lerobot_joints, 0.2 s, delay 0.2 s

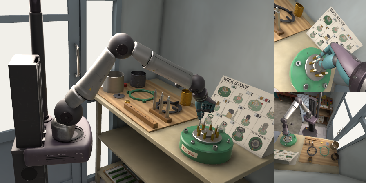R joints 10 36 5 80 38 39 -68, 670 30 168, 5 4 -100, 80 59 6, 0, tips 16 38 123, 16 54 125, 7 45 63, -10 43 56, -22 41 51. Torso joints 615. Base. Camera 64 -1126 776, 22 90 -37, 97 -22 6
{"j1.pos": 10.1, "j2.pos": 35.6, "j3.pos": 5.5, "j4.pos": 79.9, "j5.pos": 38.3, "j6.pos": 39.5, "j7.pos": -67.8, "grip.pos": 0, "thumb_x.pos": 15.8, "thumb_y.pos": 38.2, "thumb_z.pos": 123.5, "index_x.pos": 16.3, "index_y.pos": 54.3, "index_z.pos": 125.2, "middle_x.pos": 6.6, "middle_y.pos": 44.9, "middle_z.pos": 62.9, "ring_x.pos": -10.2, "ring_y.pos": 42.7, "ring_z.pos": 55.8, "little_x.pos": -21.8, "little_y.pos": 41.4, "little_z.pos": 51.1, "t1.pos": 615.1, "forward.pos": 0.0, "left.pos": 0.0, "turn_left.pos": 0.0}

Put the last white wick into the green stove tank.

{"j1.pos": 11.5, "j2.pos": 38.9, "j3.pos": 7.7, "j4.pos": 82.2, "j5.pos": 40.4, "j6.pos": 34.8, "j7.pos": -72.2, "grip.pos": 0, "thumb_x.pos": 16.8, "thumb_y.pos": 49.2, "thumb_z.pos": 120.5, "index_x.pos": 17.9, "index_y.pos": 43.1, "index_z.pos": 120.7, "middle_x.pos": 6.6, "middle_y.pos": 44.8, "middle_z.pos": 62.7, "ring_x.pos": -10.6, "ring_y.pos": 42.2, "ring_z.pos": 56.2, "little_x.pos": -21.3, "little_y.pos": 41.4, "little_z.pos": 51.2, "t1.pos": 614.9, "forward.pos": 0.0, "left.pos": 0.0, "turn_left.pos": 0.0}
